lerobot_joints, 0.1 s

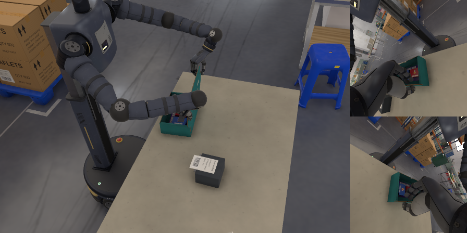R joints 63 32 -63 64 102 -100 -128, 543 -186 194, 14 23 -96, -89 46 -2, 14, tips 15 29 124, 21 59 125, 4 57 125, -12 58 122, -28 62 109. L joints 60 27 -57 64 97 -102 -125, 544 148 193, 13 -23 -96, 89 45 2, 11, tips 15 -30 125, 21 -56 126, 4 -56 126, -13 -58 122, -27 -63 110. Torso joints 822. Base. Camera 799 -1213 1264, -20 68 -71, 97 22 -7
{"right_j1.pos": 62.5, "right_j2.pos": 32.4, "right_j3.pos": -62.9, "right_j4.pos": 64.2, "right_j5.pos": 102.1, "right_j6.pos": -100.0, "right_j7.pos": -128.4, "right_grip.pos": 14, "right_thumb_x.pos": 14.7, "right_thumb_y.pos": 29.4, "right_thumb_z.pos": 124.4, "right_index_x.pos": 20.8, "right_index_y.pos": 59.1, "right_index_z.pos": 125.2, "right_middle_x.pos": 4.0, "right_middle_y.pos": 56.8, "right_middle_z.pos": 125.3, "right_ring_x.pos": -12.4, "right_ring_y.pos": 58.5, "right_ring_z.pos": 121.8, "right_little_x.pos": -27.9, "right_little_y.pos": 62.3, "right_little_z.pos": 109.4, "left_j1.pos": 60.1, "left_j2.pos": 27.0, "left_j3.pos": -57.5, "left_j4.pos": 63.9, "left_j5.pos": 96.7, "left_j6.pos": -101.8, "left_j7.pos": -125.3, "left_grip.pos": 11, "left_thumb_x.pos": 15.3, "left_thumb_y.pos": -29.8, "left_thumb_z.pos": 125.0, "left_index_x.pos": 20.8, "left_index_y.pos": -56.0, "left_index_z.pos": 125.9, "left_middle_x.pos": 4.0, "left_middle_y.pos": -55.6, "left_middle_z.pos": 125.8, "left_ring_x.pos": -12.9, "left_ring_y.pos": -58.0, "left_ring_z.pos": 122.2, "left_little_x.pos": -27.4, "left_little_y.pos": -63.3, "left_little_z.pos": 109.6, "t1.pos": 821.6, "forward.pos": 0.0, "left.pos": 0.0, "turn_left.pos": 0.0}

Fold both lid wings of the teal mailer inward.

{"right_j1.pos": 62.5, "right_j2.pos": 32.4, "right_j3.pos": -62.9, "right_j4.pos": 64.1, "right_j5.pos": 102.1, "right_j6.pos": -100.1, "right_j7.pos": -128.4, "right_grip.pos": 11, "right_thumb_x.pos": 14.9, "right_thumb_y.pos": 28.8, "right_thumb_z.pos": 124.3, "right_index_x.pos": 20.8, "right_index_y.pos": 55.1, "right_index_z.pos": 125.2, "right_middle_x.pos": 4.0, "right_middle_y.pos": 51.8, "right_middle_z.pos": 125.3, "right_ring_x.pos": -12.4, "right_ring_y.pos": 57.5, "right_ring_z.pos": 121.8, "right_little_x.pos": -27.8, "right_little_y.pos": 63.8, "right_little_z.pos": 108.6, "left_j1.pos": 60.1, "left_j2.pos": 27.0, "left_j3.pos": -57.5, "left_j4.pos": 63.8, "left_j5.pos": 96.7, "left_j6.pos": -101.8, "left_j7.pos": -125.3, "left_grip.pos": 5, "left_thumb_x.pos": 15.3, "left_thumb_y.pos": -35.8, "left_thumb_z.pos": 124.0, "left_index_x.pos": 20.8, "left_index_y.pos": -53.0, "left_index_z.pos": 124.9, "left_middle_x.pos": 4.0, "left_middle_y.pos": -54.6, "left_middle_z.pos": 124.8, "left_ring_x.pos": -12.9, "left_ring_y.pos": -56.0, "left_ring_z.pos": 121.2, "left_little_x.pos": -27.4, "left_little_y.pos": -62.4, "left_little_z.pos": 109.6, "t1.pos": 821.6, "forward.pos": 0.0, "left.pos": 0.0, "turn_left.pos": 0.0}
